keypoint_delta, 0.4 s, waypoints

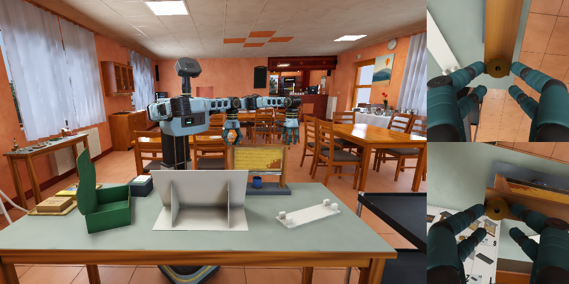R 100 284 1133, 1 100 0, 98 -1 18, 31, tips 18 -23 131, 19 24 131, -19 24 131, -19 -24 131. L 428 285 1143, 0 100 0, -6 0 100, 31, tips 19 23 131, 19 -24 131, -19 -23 131, -19 23 131. Base. Camera 590, 0 24 97, 100 2 0

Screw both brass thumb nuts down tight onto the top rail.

R503501500509499496490499507t500501500i500495500m500494500r500506500 L499501504498499476505499520t500495500i500507499m500506499r500494499 B500500500
